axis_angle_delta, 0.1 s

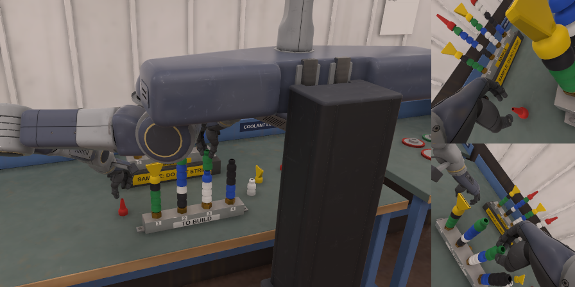R 424 18 1081, 12 -7 -99, 92 38 9, 13, tips 16 30 124, 25 57 126, 6 58 125, -10 43 56, -22 42 51. L 528 264 938, 18 4 -98, -78 61 -12, 38, tips 15 -20 124, 24 -73 125, 7 -73 125, -10 -40 66, -22 -39 59. Base. Camera -546 363 1555, 86 -33 -40, -35 -94 2

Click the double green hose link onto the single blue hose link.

right position: 0.1 0.0 -0.3; rotation: 0.78 0.63 0.00 1.0; gripper: 0.0; thumb: 0.1 1.4 -0.4; index: -0.3 -0.9 -0.4; middle: 0.0 -0.7 -0.3; ring: 0.0 0.0 0.0; little: 0.1 -0.1 0.1
left position: 0.0 0.0 0.0; gripper: 3.8; thumb: 0.0 0.0 0.0; index: 0.0 -0.1 0.0; ring: 0.0 0.0 0.0; little: 0.0 0.0 -0.1
base: 0.0 0.0 0.0
